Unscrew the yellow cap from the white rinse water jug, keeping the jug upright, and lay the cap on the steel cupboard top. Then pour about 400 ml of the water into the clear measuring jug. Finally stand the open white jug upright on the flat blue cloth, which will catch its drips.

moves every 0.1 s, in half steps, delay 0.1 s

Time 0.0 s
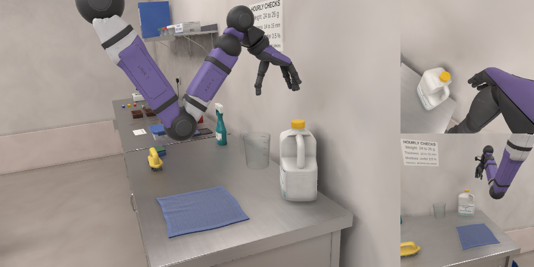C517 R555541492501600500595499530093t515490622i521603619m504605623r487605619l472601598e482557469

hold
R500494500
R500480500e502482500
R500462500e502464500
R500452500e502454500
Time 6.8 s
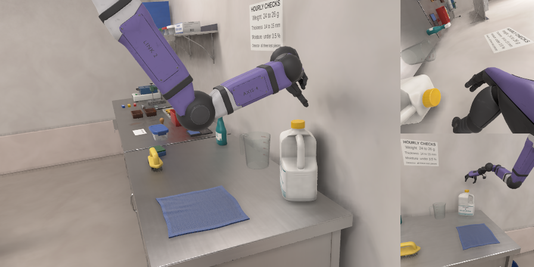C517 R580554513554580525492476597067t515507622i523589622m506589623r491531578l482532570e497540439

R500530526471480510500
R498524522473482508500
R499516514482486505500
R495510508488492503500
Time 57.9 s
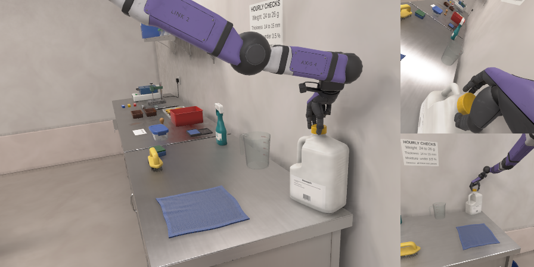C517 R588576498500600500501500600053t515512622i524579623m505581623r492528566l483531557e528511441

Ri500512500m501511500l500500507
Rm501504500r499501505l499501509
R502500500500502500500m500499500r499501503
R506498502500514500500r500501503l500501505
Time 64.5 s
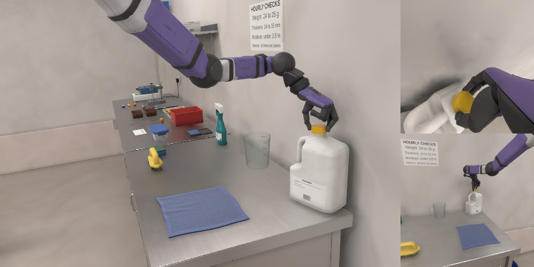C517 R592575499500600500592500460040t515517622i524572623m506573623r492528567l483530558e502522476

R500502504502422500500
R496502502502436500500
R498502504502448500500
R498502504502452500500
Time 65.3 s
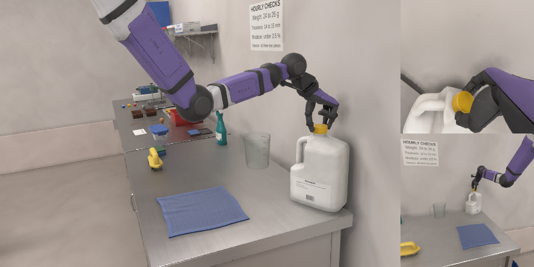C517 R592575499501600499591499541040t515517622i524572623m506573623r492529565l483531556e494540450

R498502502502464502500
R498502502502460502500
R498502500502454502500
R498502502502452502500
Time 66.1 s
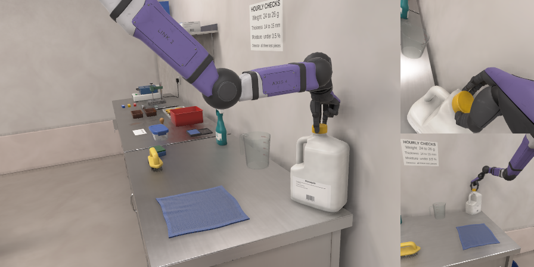C517 R592575499501600499541500591040t515517622i524572623m506573623r492529564l483531556e516525441

R494500502502442502500
R494502502502452502500
R496502500500456502500
R494500502500470502500
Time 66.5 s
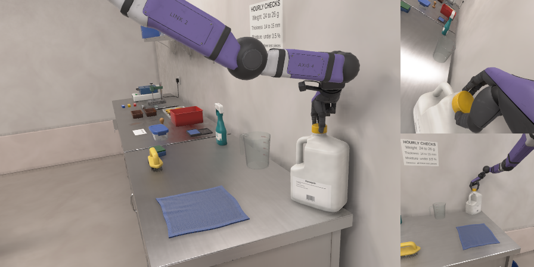C517 R591575499500600500504500600040t515517622i524572623m506573622r492529564l483531556e530509441

R496502500
R496502500500498500500
hold
hold
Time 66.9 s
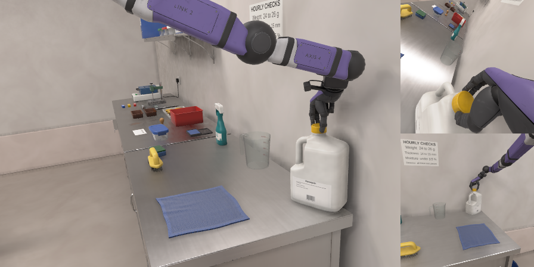C517 R591575499501600500498500600040t515517622i524572623m506573622r492529564l483531556e532505442

hold
R498500500
R498496500
R500492502
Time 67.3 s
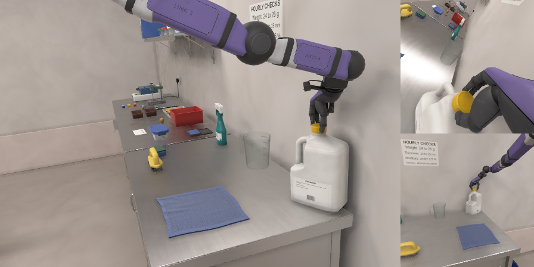C517 R590575499500600500499500600040t515517622i524572623m506573623r492529564l483531556e532505442

R500490502
hold
hold
hold
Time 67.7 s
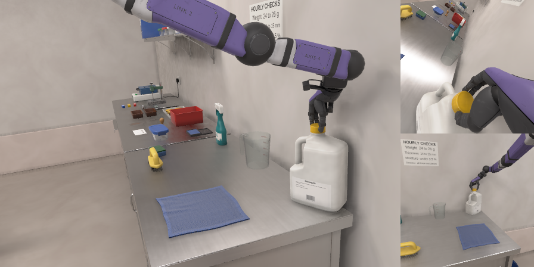C517 R590575499500600500499500600040t515517622i524572623m506573623r492529564l483531556e531506442

hold
hold
hold
hold
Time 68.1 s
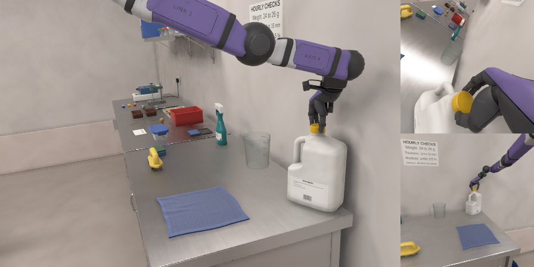C517 R590575499500600500499500600040t515517622i524572623m507573623r492529564l483531556e531505442

hold
hold
hold
hold
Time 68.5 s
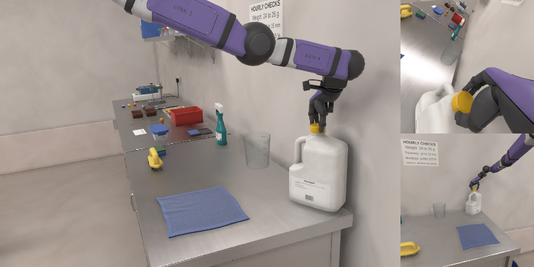C517 R590574499500600500499500600040t515517622i524572623m507573623r492529564l483531556e531505442

hold
hold
hold
hold
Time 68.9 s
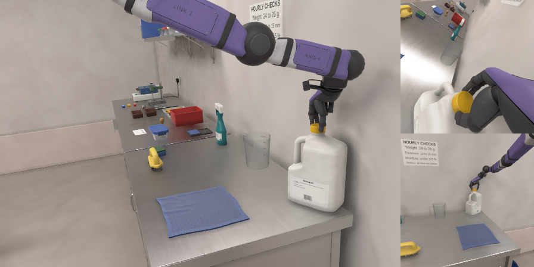C517 R590574499500600500499500600040t515517622i524572623m507573623r492529564l483531556e531505442

R504496500
R504500500
R502502500
R500504500t501517497i499491499m499491498
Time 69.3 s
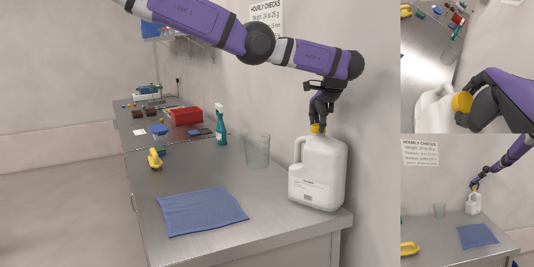C517 R590575499500600500499500600040t516517622i524572623m507573623r492529564l483531556e532505442

Rt500506499i499497499m500497499r500500499
Rt500499500i500501500m500501500r500500501
Rt500498500i500502500m500502500r499500500
Rt499497500i500503500m500503500r500500499
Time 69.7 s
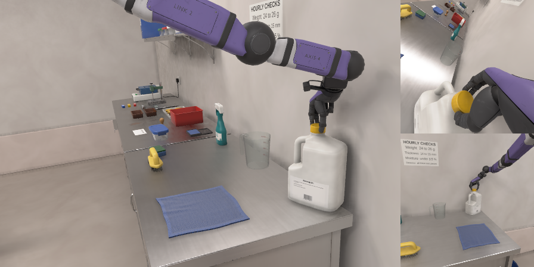C517 R590575500500600500499500600044t516515622i525574623m507575623r492529565l484531557e532505442

Rt499496500i500503500m500504500r500500499
Rt499490500i499513500m500512500r500501504l500500502
Rt500490500i499518499m500514500r499501506l499500508
Ri499513499l499500507
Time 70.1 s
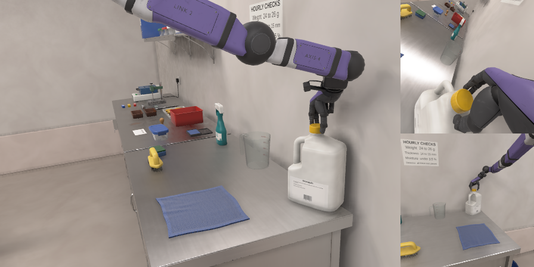C517 R591575499500600500499500600065t515507622i524587623m507586623r492529568l483530559e532505442

Ri500504500r500500506l499501509
Rt500499500i500499500r500500505
Rl500501505
R500500500500502500500r499501502
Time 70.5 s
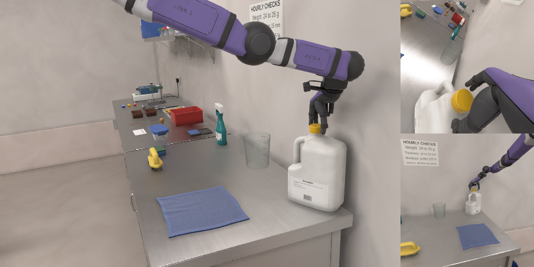C517 R590575499500600500499500600072t515504622i524592622m507591623r492530575l482531567e532505442

R504498500500512500500r499501502l500501502
R506498500500528500500l500501502
R504500500500544500500r500501501
R502502500500554500500
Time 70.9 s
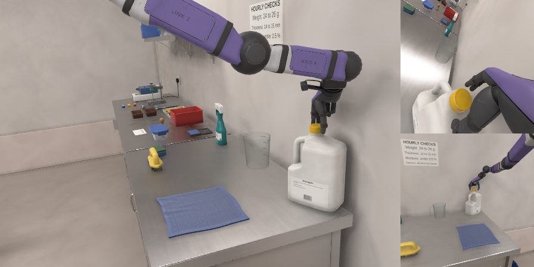C517 R591575499500600500517500599072t515504622i524591622m507591623r491531578l481532570e525515441

R502502502500558500500
R502500502500566500500
R502500500500576500500
R500500498500570498500
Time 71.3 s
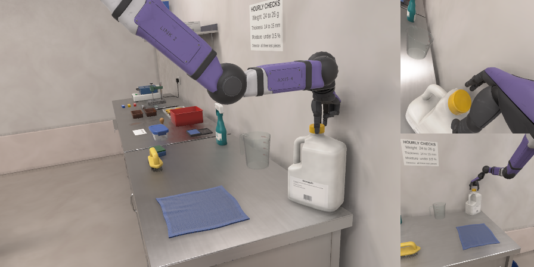C517 R592575500499600500554500584072t515504622i524591622m507591623r491531578l481532570e514527441

R498500500498552498500
R500500498498540498500
R502500498498538500500
R500500498498538500500
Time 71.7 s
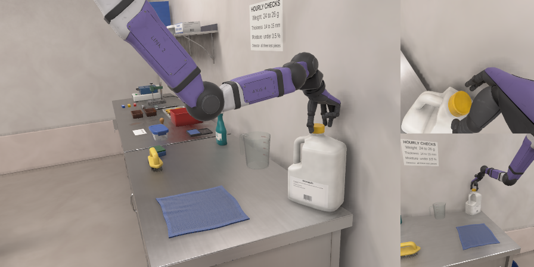C517 R592575499499600501583500555072t515504622i524591622m506591623r491531578l481532570e498538445

R500500500498536498500
R500502498498534498500
R500502498498534498500
R502500500498536500500
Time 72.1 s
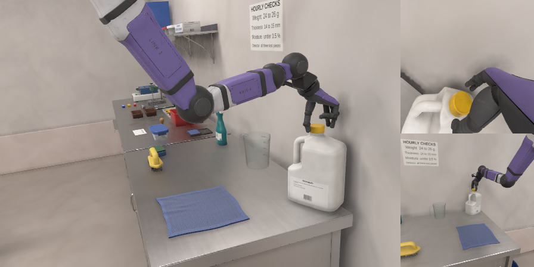C517 R592575499500600501595499532072t515504622i524591622m506591623r491531578l481532570e493540452

R500502500496536500500
R502500500496542500500
R500502498496554500500
R502500500496564500500
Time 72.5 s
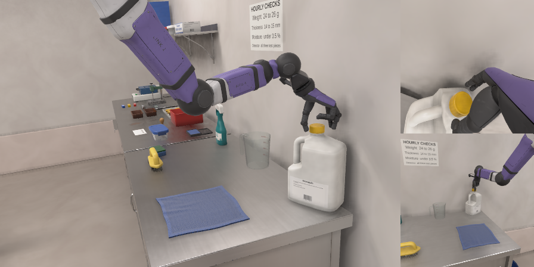C517 R592575499500600502600500501072t515504622i524591622m506591623r491531578l481532570e495535462

R500500500496570500500
R500498498496572502500
R500498498496564502500
R502496498496538500500
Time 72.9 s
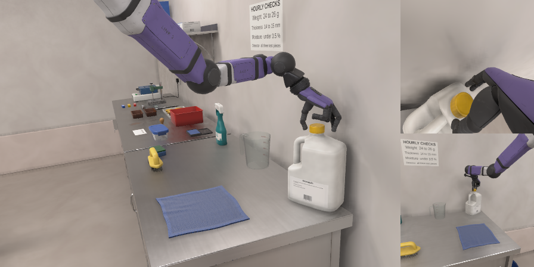C517 R592575499500600502589501454072t515504622i524591622m506591623r491531578l481532570e502521476

R500498498496514500500
hold
hold
R496500504
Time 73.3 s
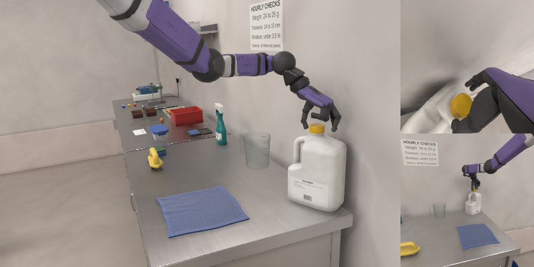C517 R592575499500600500586500448072t515504622i524591622m506591623r491531578l481532570e504518478

R494502506500498500500
R492502505
R494502504
hold
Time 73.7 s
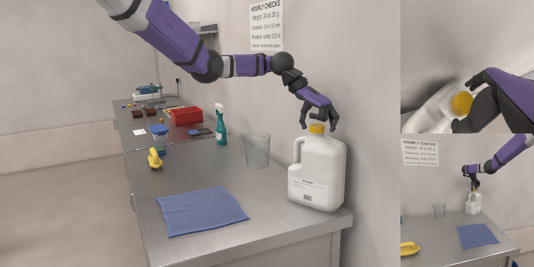C517 R591575500500600500586500449072t515504622i524591622m506591623r491531578l481532570e503519478

hold
hold
Rt500505500i500495501m500495500
hold
Rt500505500m500495500
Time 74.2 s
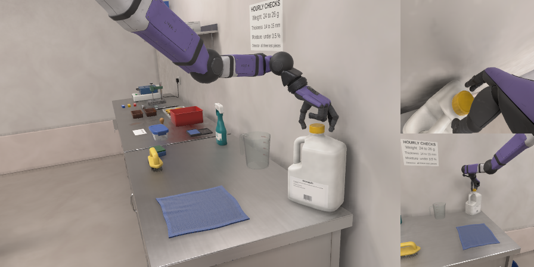C517 R590575500500600500586500449068t515506622i524589623m506588623r491531578l481532570e503519478

Ri500498500m500495500
Rt500502500m500495500
Rt500502500i500498500m500495500
Rt500503500i500497500m500495500
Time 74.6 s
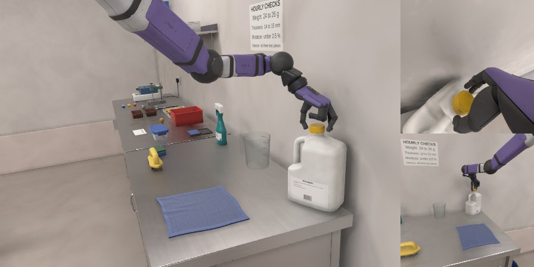C517 R590575500500600500586500449059t515510622i524586623m506582623r491531578l481532570e503519478

Rt500503500i500497500m500495500
Rt500504500i500497500m500495500
Ri500498500m500495500
Rt500503500i500497500m500495500
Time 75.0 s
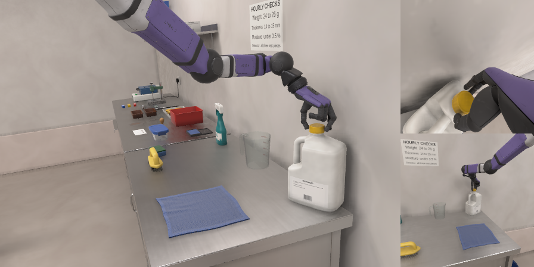C517 R590575500500600500586500449051t515514622i524582623m506576623r491531578l481532570e503519478

Rt500503500m500495500
Rt499503500i500498500m500499500
Rt499499500i500497500
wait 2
Ri500493500
hold
Ri500492500
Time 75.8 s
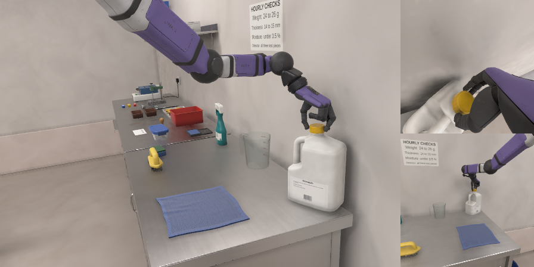C517 R591575500500600500586500449045t515514622i524574623m506574623r491531578l481532570e503519478

Rt500506499i500496499m500497499
Rt501514498i499492499m500493498r500499497l501500498
Rt502522495i498488498m500489497r500499496l502499496
Rt502523495i498486498m499488497r500499496
Rt501519496i499488498m499490497r500499496l502500496
